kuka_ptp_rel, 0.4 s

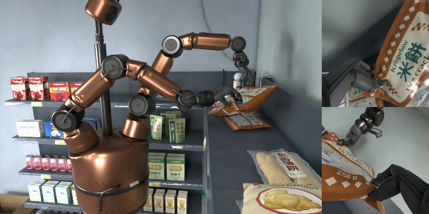R joints -59 59 -15 79 -34 -41 28, 421 427 1401, 27 79 -56, 18 53 83, 4, tips 13 19 105, 17 36 103, 4 35 103, -10 38 102. L joints 44 5 -6 75 -14 70 23, 299 575 1409, -5 -39 -92, -32 -86 39, 0, tips 13 -26 104, 19 -39 104, 4 -37 105, -11 -38 102. Torso joints 346. Camera 1119 -254 1618, -87 43 -24, 44 90 -3

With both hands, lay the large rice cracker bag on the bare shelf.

R: PTP_REL {A1 5.16, A2 -1.33, A3 -1.78, A4 1.90, A5 -2.23, A6 -2.65, A7 0.69}
R: GRIP(0.0)
L: PTP_REL {A1 -7.41, A2 5.01, A3 3.65, A4 -2.53, A5 -5.96, A6 0.62, A7 7.46}
